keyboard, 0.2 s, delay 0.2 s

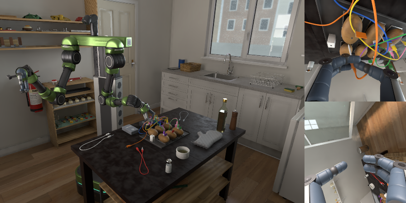R -750 326 1148, 37 52 -77, -17 85 50, 34, tips 0 -26 129, 12 24 131, -12 25 131. L 23 657 1468, 58 78 -24, 54 -15 83, 0, tips 0 5 127, 12 2 126, -12 -14 132. Base. Camera 1549, 1 32 95, 100 -2 0

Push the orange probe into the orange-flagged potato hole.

L> thumb 0 5 6 index 0 -4 4 middle 0 -5 5
